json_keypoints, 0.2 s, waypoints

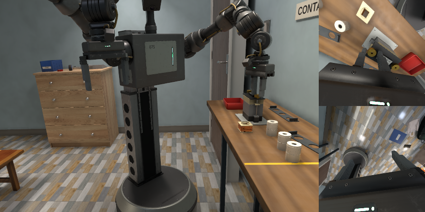R 448 -472 1064, 0 0 -100, 0 -100 0, 110. L 612 113 955, 0 0 -100, -94 35 0, 32. Base. Camera 1037 -747 1160, -76 60 -27, 63 78 -5
{"right": {"points": [447.7, -472.5, 1184.4, 447.6, -407.4, 1064.4, 447.6, -537.4, 1064.3]}, "left": {"points": [612.1, 112.8, 1074.8, 588.0, 122.0, 954.8, 636.9, 103.6, 954.9]}, "base": [0.0, 0.0, 0.000]}

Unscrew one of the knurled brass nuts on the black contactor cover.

{"right": {"points": [447.7, -472.4, 1184.1, 447.7, -407.3, 1064.2, 447.6, -537.3, 1064.1]}, "left": {"points": [612.7, 113.5, 1074.7, 588.7, 122.9, 954.6, 637.4, 104.1, 954.7]}}
